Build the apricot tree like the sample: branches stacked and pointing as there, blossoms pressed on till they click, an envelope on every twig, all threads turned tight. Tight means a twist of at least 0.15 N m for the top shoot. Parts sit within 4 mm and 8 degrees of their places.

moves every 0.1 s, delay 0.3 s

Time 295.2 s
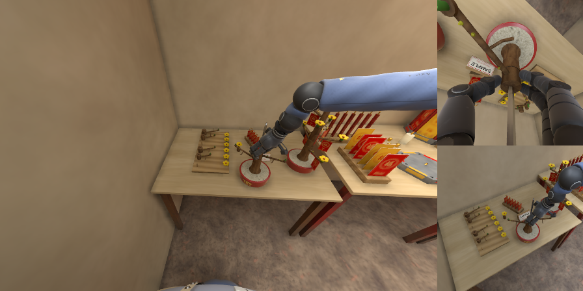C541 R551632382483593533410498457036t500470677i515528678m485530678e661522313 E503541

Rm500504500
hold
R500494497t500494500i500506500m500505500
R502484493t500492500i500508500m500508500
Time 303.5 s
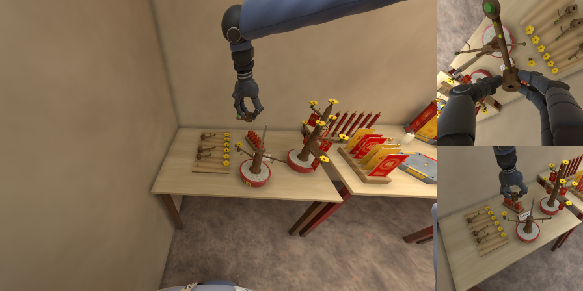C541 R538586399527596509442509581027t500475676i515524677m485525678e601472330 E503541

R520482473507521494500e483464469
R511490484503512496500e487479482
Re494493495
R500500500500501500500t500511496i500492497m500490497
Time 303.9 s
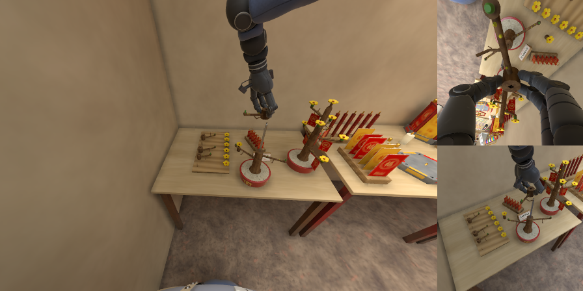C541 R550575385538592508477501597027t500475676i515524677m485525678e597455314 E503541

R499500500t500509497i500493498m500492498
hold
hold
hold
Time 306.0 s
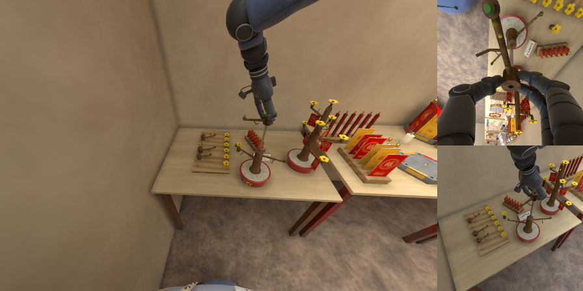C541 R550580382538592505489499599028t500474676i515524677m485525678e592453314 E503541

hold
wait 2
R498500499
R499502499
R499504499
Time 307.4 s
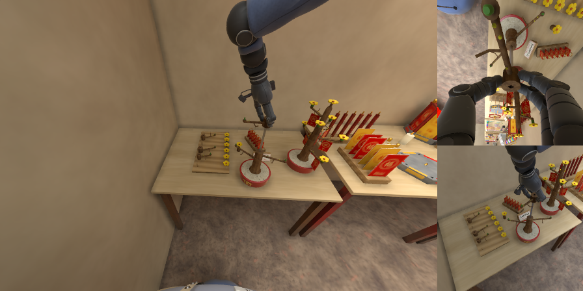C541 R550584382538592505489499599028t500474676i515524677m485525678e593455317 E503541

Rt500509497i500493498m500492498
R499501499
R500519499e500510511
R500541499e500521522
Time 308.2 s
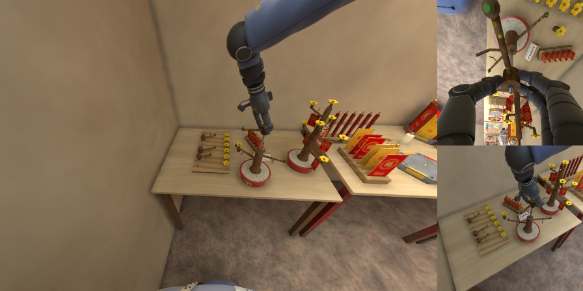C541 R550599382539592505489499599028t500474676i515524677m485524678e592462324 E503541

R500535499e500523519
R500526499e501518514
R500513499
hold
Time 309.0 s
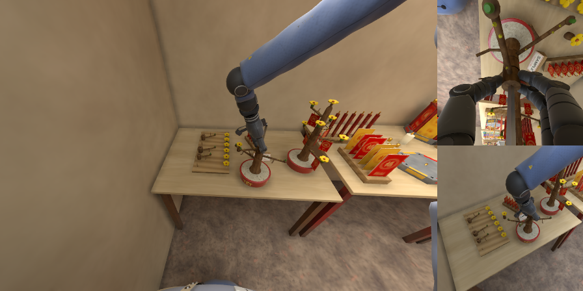C541 R550622382538592506488498599027t500475676i515524677m485524678e591475335 E503541

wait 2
Rt500507498i500495499m500494499
Rt500500499i500499500m500499500
Rt500499500i500501500m500501500
Rt500498500i500503500m500503500
Rt500497500i500504500m500504500
Rt500493500i500508500m500508500
Rt500493500i500506500
R499497499
hold
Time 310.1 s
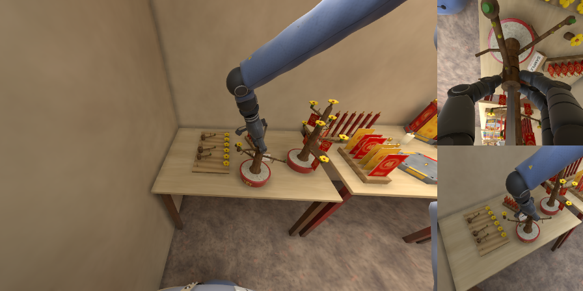C541 R550622382538592506488498599035t500471676i515528678m485528678e591475335 E503541

R497494499t500493500i500507500m500507499
R493485498t500493500i500508500
R486477498500499500500m500505500
R478477498499498500500e487488495
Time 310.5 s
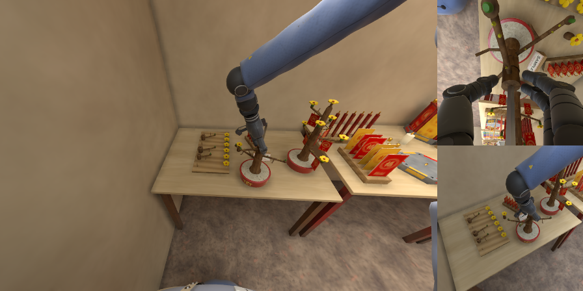C541 R550622382538592506488498599047t500464676i515533678m485534678e591474335 E503541

R471481501498495501500e482491498
R464487507497490502500e480496503
R462495516495483504500e481503507
R460503525493475505500e483509511
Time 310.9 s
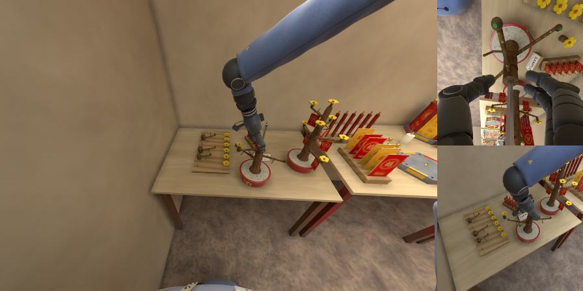C541 R543614382538592507486499599060t500458676i515541678m485540678e586469333 E503541

R460509531492469506500e495525520
R460514534492466506500e498530523
R463520534493464506500e494527520
R463524531495464506500e495529520
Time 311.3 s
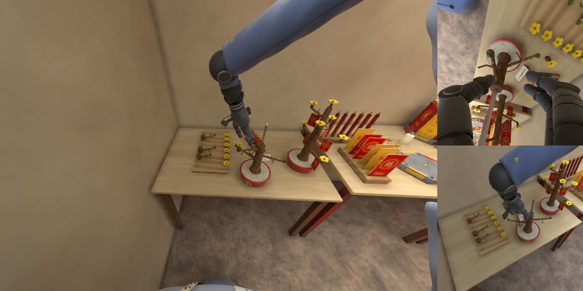C541 R527613390531595508458506590060t500458676i515541678m485540678e579473337 E503541

R464527529497464506500e501537523
R465531529498463506500e498535522
R465533529499463506500e490529518
R463533528500463506500e491532518
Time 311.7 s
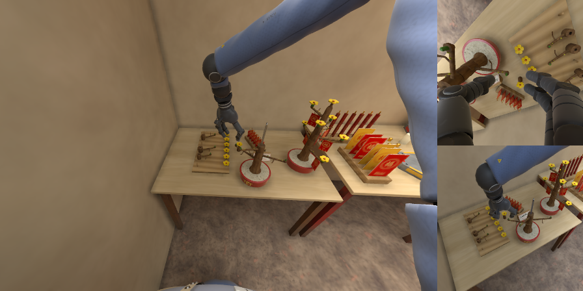C541 R511622404518598510418509557060t500458676i515541678m485540678e576485346 E503541

R463532525502463505500e497541520
R463533524503463505500e493537518
R462533523504463505500e490536516
R460532522506463504500e491540516
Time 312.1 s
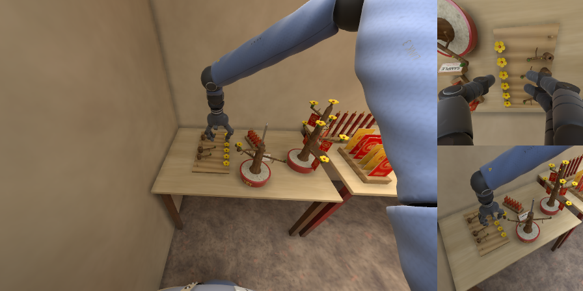C541 R496636416504599513400503506060t500458676i515541678m485540678e572499354 E503541

R459533522507464504500e489540515
R459533521508464504500e490543514
R467526517508471503500e493537511
R484514508505485502500
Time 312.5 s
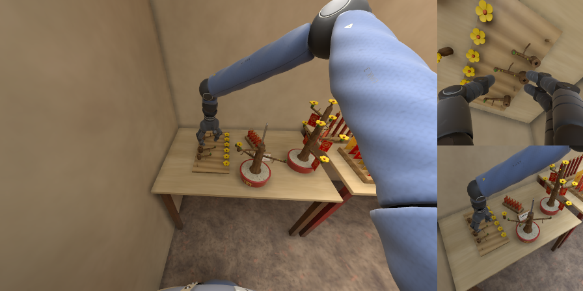C541 R479650426490598517411499454060t500458676i515541678m485540678e566513360 E503541

hold
hold
hold
R498507499t500507500i500493500m500492500
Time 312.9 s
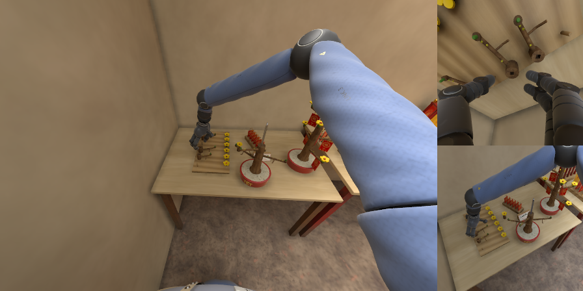C541 R468660432481596519431501427060t500458676i515541678m485540678e564522362 E503541

R497515499501500499500t500512500i500489500m500488500
R498518498t500512500i500489500m500488500
R499516498t500512500i500489500m500488500
R500515499t500510500i500489500m500490500
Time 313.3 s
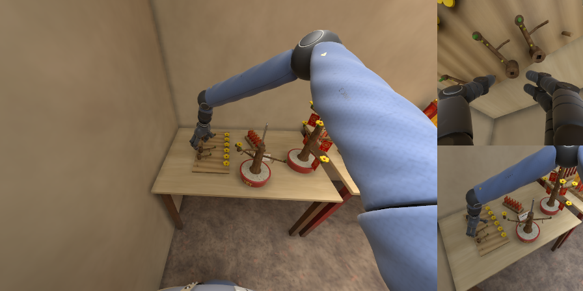C541 R468662432481596520431501427053t500462676i515538678m485536678e563524363 E503541

R499514499t500505500i500495500m500495500
R499508499t500499500i500496500m500499500
Rt500505498i500498499m500496498
Rt500511496i500494498m500492497
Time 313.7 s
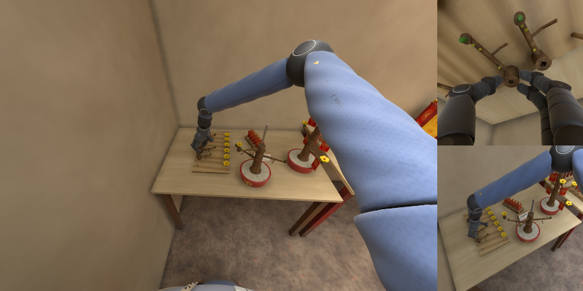C541 R468669432482596520431502427026t500475677i515524678m485523678e562529364 E503541

Rt500516494i500491497m500489496
Rt500515495
hold
Ri500491497
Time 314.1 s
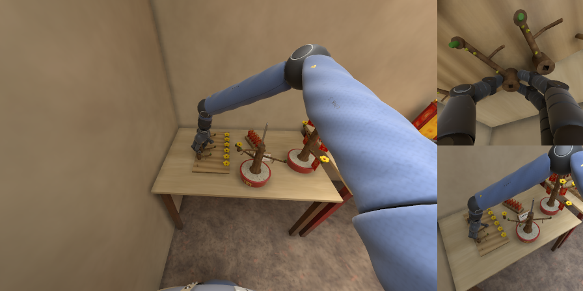C541 R468671432482596520431502427024t500476676i515523677m485522678e562530364 E503541

hold
R499496499
R500483499e500490498
R502469498500501500500e502481496
R507460494499504500500e509476494
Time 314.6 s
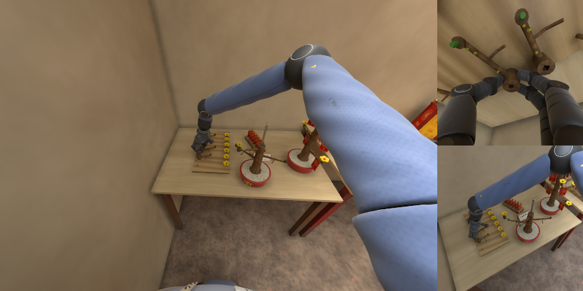C541 R468670432482596520431502427023t500477676i515523677m485522678e562530364 E503541

R514459490498508500500e516476493
R523458485496513500500e522475491
R530457482495516499500
R535456478495519499500
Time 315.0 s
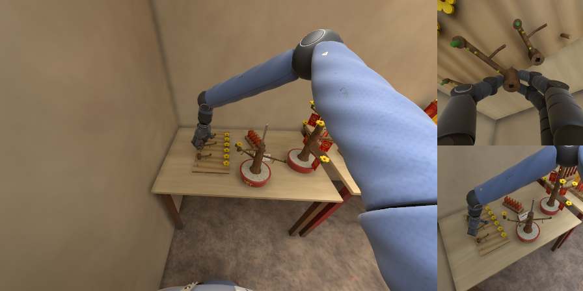C541 R471656430483596520427501432023t500477676i515523677m485522678e567519361 E503541

R537456477495520499500
R537457477495521498500e529475485
R536456477495521498500e526473483
R536456477495521498500e526474482
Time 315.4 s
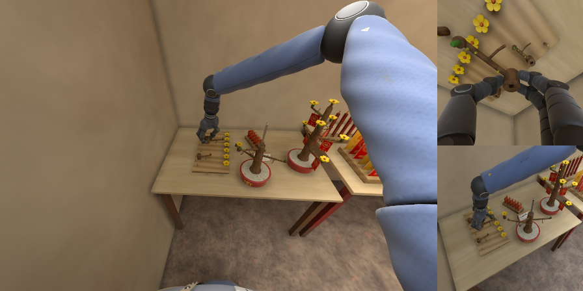C541 R486638421488598519412498453023t500477676i515523677m485522678e581507355 E503541

R537456477495521498500e527476481
R537456477496521498500e526477480
R538456476496521498500e525477478
R538456476497521497500e524477477
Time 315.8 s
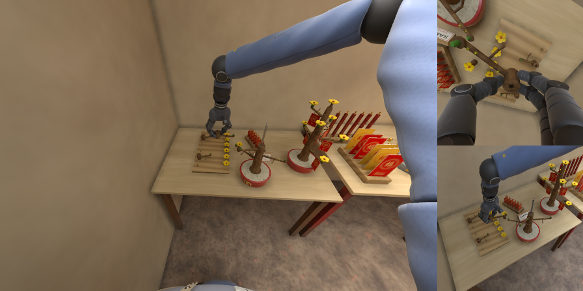C541 R501620412494599516402497482023t500477676i515523677m485522678e594495347 E503541

R537456477498521497500e523478477
R538458477499521497500e523479476
R540459476501521496500e524479473
R542461476503521496500e524479471
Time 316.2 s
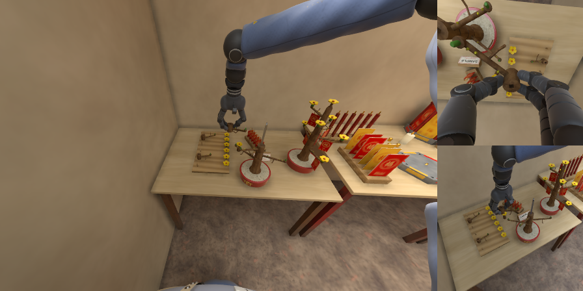C541 R518602402501599514401499512023t500477676i515523677m485522678e606485337 E503541

R542461476504522496500e524480470
R541463476505521496500e523482470
R540465477506520496500e521482469
R535473480505517497500e513475466
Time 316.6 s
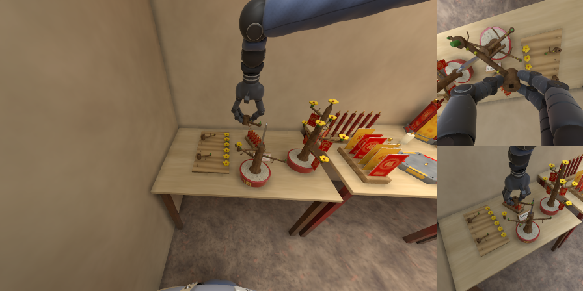C541 R536586393509598516409501542023t500477676i515523677m485522678e617476324 E503541

R528481484504514498500e503470467
R516489490502508498500e498479479
hold
R499500500500501499500
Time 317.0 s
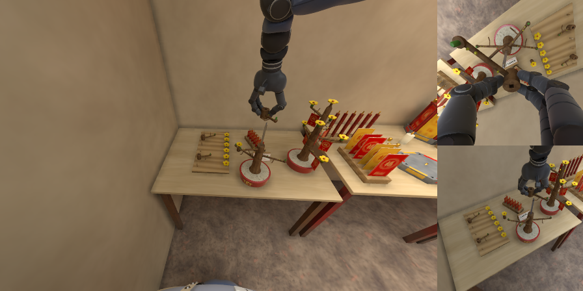C541 R551575385517596521422500563023t500477676i515523677m485522678e623465309 E503541

hold
hold
hold
hold
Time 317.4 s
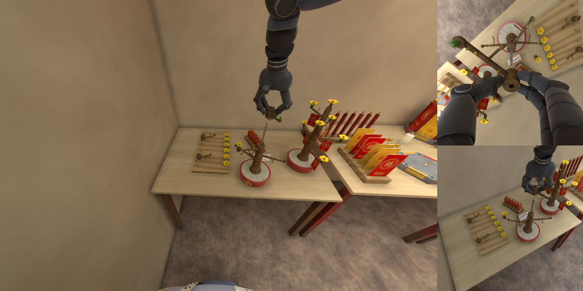C541 R552574384519596521424500565023t500477676i515523677m485522678e623463307 E503541

R498498498
hold
hold
R499498499
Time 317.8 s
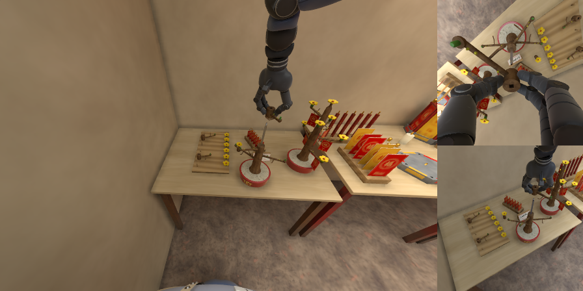C541 R552574384519596521424500565023t500477676i515523677m485522678e623463307 E503541

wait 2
R496504496500502501500e498497498
R494509493499504502500e494492496
R495510493499504502500e496496498
R497508496
R499509498500501501500
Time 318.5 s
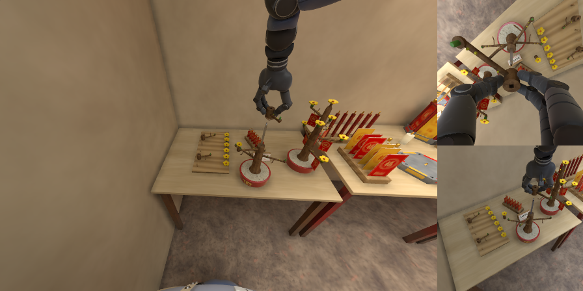C541 R551575383518596521426500567023t500477676i515523677m485522678e621461306 E503541

R499508499
hold
hold
hold
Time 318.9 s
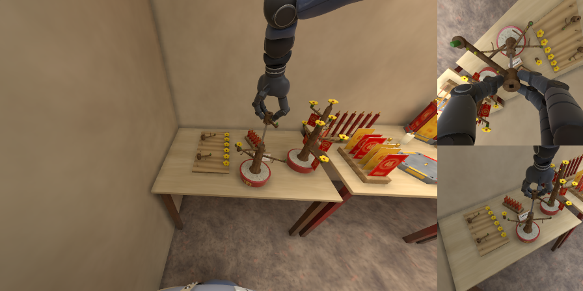C541 R551580382517597519428499569023t500477676i515523677m485522678e621462307 E503541

R499500499
R499503499
R499505499
R499504499
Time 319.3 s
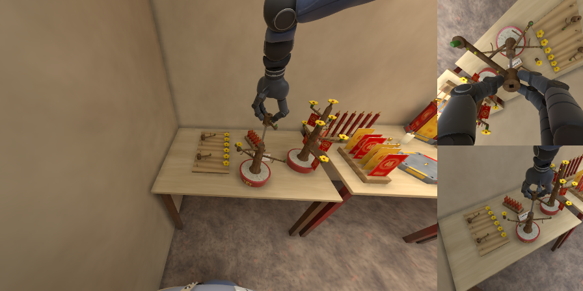C541 R551580382517597519428499569023t500477676i515523677m485522678e621462307 E503541

R499504499
R499504499
R499504499
R499504499
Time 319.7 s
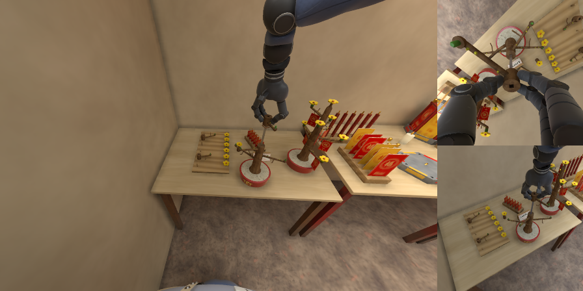C541 R551583382517597519428499569023t500477676i515523677m485522678e621463309 E503541

hold
R499500499
hold
hold
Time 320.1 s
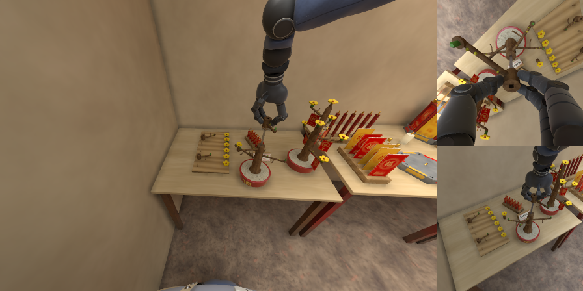C541 R551585382517597519428499569023t500477676i515523677m485522678e622464310 E503541

hold
hold
R499499500
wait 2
R499522500e500510511
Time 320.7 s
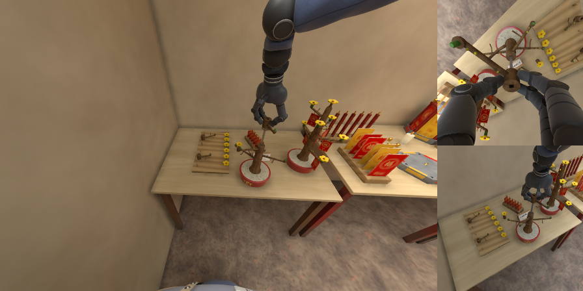C541 R551585382517597519428499569023t500477676i515523677m485522678e622464310 E503541

R499545500501499499500e500520522
R499555500e501527527
R500549499500499500500e502526523
R499537499e502521517
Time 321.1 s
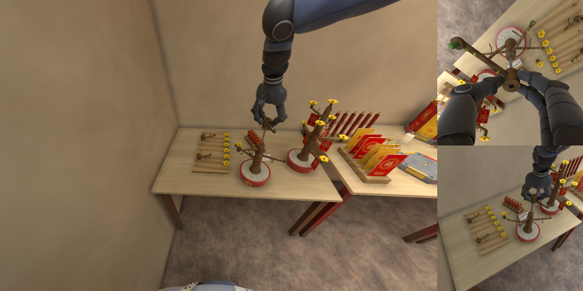C541 R551591382517597519428499569023t500477676i515523677m485522678e621468315 E503541

R499525499e502516512
R499513499e503510507
hold
hold
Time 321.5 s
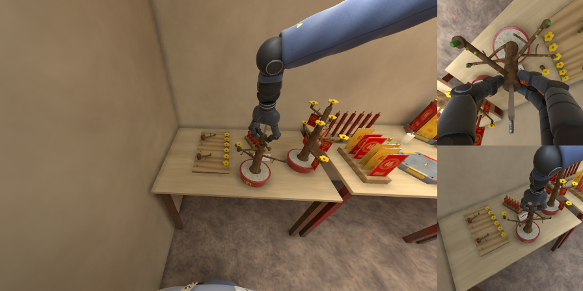C541 R551610382517597519427499568023t500477676i515523677m485522678e620476322 E503541

hold
Rt500510497i500492498m500492498
R499498499t500503499i500497499m500497499
Rt500499500i500501500m500501500
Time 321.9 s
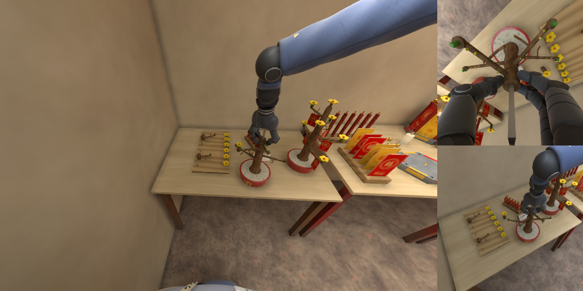C541 R551612382517597520427499568023t500477676i515523677m485522678e620477323 E503541

Rt500498500i500502500m500502500
Rt500497500i500503500m500503500
Rt500496500i500504500m500504500
Rt500494500i500506500m500507500
Rt500495500i500504500m500505500
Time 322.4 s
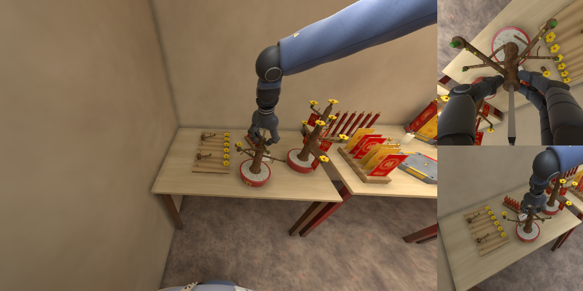C541 R551612382517597520427499568028t500475676i515525678m485524678e621477322 E503541

hold
R498493497t500493500i500506500m500506500
R494483493t500492500i500508500m500508500
R489476489
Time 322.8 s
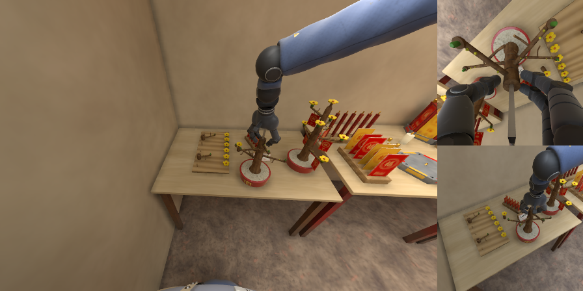C541 R551612382517597520427499568039t500469676i515530678m485530678e621477322 E503541

R482476486
R475484490e484489501
R469496499e475495512
R464507514500499500500e469504522
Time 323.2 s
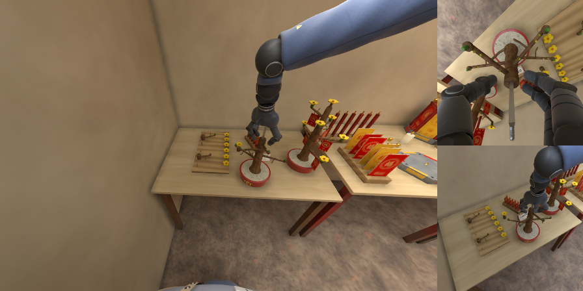C541 R548605379517597520427499568054t500461676i515538678m485538678e619472319 E503541

R461518528500498500500e464513531
R461525537499496500500e462520535
R461527542499492501500e464524534
R462527544499487501500e468526531
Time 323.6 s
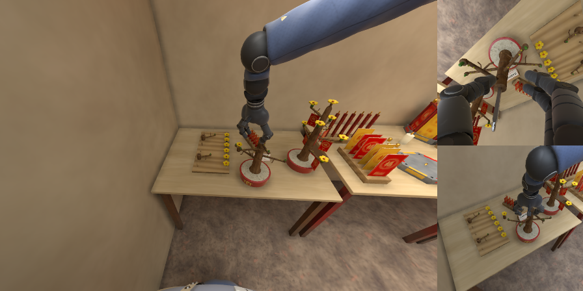C541 R535605382517597520426499567055t500460676i515538678m485538678e605472328 E503541

R464527544499483502500e472527528
R465528544499480502500e473528526
R465529545499479502500e472529525
R465529545499479502500e471530524
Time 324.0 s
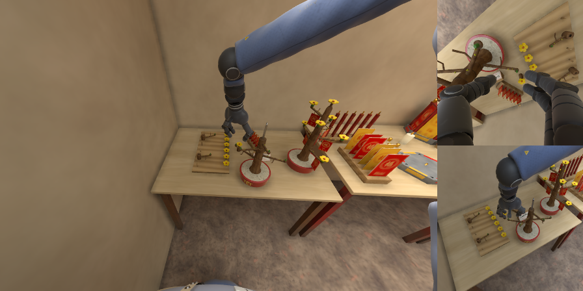C541 R519617399514597519418501557056t500460676i515538678m485538678e590482341 E503541

R465529545500478502500e471531522
R465528545501477502500e470531520
R466528546501476502500e477542522
R466527546501474503500e486553524
